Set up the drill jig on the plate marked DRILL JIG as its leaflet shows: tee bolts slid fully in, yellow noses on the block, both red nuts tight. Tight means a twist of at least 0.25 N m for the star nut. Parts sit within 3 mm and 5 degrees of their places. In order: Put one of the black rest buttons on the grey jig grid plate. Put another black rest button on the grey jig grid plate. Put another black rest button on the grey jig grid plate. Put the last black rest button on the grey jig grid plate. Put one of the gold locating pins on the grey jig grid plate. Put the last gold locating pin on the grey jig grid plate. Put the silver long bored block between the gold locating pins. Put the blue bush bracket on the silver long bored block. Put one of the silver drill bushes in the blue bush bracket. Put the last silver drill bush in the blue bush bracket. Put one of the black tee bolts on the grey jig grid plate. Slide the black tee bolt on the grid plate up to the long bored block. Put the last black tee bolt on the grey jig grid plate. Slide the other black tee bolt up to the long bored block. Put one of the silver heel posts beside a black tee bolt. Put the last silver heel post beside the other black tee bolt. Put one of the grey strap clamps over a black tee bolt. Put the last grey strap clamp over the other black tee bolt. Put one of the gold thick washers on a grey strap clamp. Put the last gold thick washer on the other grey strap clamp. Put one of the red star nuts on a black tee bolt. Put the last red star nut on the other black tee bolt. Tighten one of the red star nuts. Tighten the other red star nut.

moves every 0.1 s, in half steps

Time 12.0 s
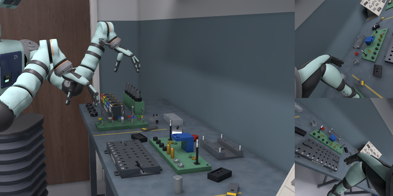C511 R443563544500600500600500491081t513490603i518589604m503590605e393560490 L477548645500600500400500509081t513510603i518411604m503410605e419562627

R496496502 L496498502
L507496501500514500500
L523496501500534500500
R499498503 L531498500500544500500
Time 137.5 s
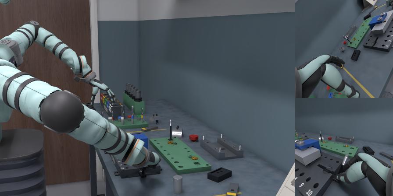C511 R497614522474573563593500538000t513529605i514545606m506537556e452543433 L449584639501600500400501499079t513506604i520415605m506414605e366504665

R497502506498500501500e504506507
R492498506493502499500e486534494
R493496504487506496500
R496494502483512493500
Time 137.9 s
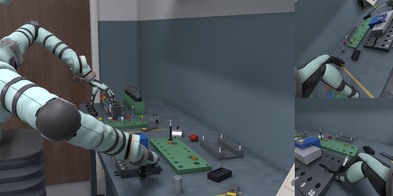C511 R496614523476577559593501536000t513529605i514545606m506537556e450549432 L449585639501600500400501499079t513506604i520415605m506414605e366504665

R496492505482512491500
R494492510477514490500
R492492511475516491500
R495492507484510495500
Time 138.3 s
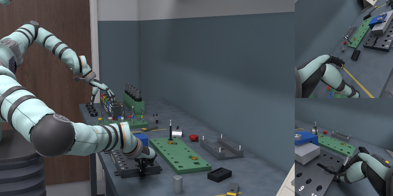C511 R495613525487587547597500525000t513529605i514545606m506537556e447557433 L449584639501600500400501499079t513506604i520415605m506414605e367504665

R496494505
R496496502499500498500
hold
hold
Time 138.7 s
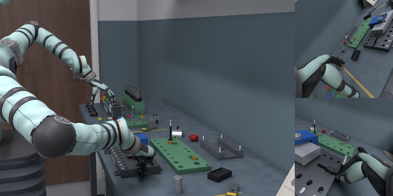C511 R495613525489588545597500524000t513529605i514545606m506537556e447558433 L449585639501600500400501499079t513506604i520415605m506414605e366504665

hold
R497498499
R498498501501500497500
R496498502503502496500
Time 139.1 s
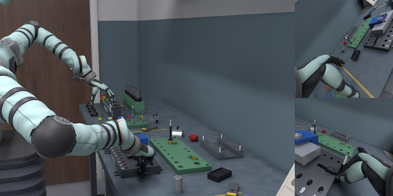C511 R495613525490588546597499524000t513529605i514545606m506537556e447558433 L449585639501600500400501499079t513506604i520415605m506414605e366504665

R496498502503502496500
hold
hold
Rt501506498
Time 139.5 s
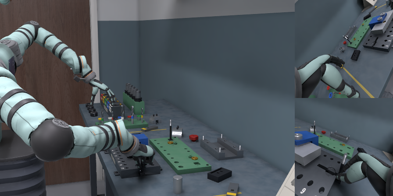C511 R495613526492588547597497523000t513529605i514545606m506537556e446559433 L449584639501600500400501499079t513506604i520415605m506414605e367504665

Rt500502500i500499500
Rt500499500i500501500
Rt500499500i500502500
R497498495497496504500t500499499
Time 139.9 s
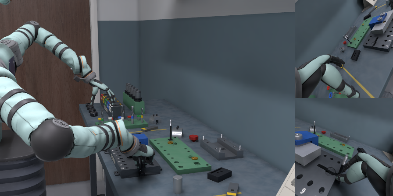C511 R495613526491588546597498524001t513527605i514545606m506537556e446559433 L449585639501600500400501499079t513506604i520415605m506414605e367504665

R496498488497494506500t500498500i499504501
R499498485t500495500i498512501m500500501
R500500482503498501500t500493500i498517499m500500503
R500500487t500497499i499512499m500500505
